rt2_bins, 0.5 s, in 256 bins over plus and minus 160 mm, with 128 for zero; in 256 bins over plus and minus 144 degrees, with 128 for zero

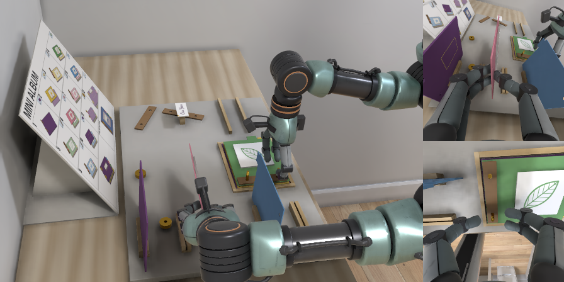R 347 -222 855, 2 0 -100, 0 -100 0, 37, tips 0 -29 131, 12 25 132, -12 25 132. L 542 -41 923, -4 -86 -50, -99 -3 13, 0, tips 0 7 144, 12 -7 146, -12 -6 146. Base. Camera 669 601 1554, -17 -79 -59, -98 18 3

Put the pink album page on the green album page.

0 157 129 200 126 120 157 10 128 101 138 128 156 137 128 156 137 124 116 131 134 157 142 255 128 128 128 128 128 128 128 128 128 128 128 128
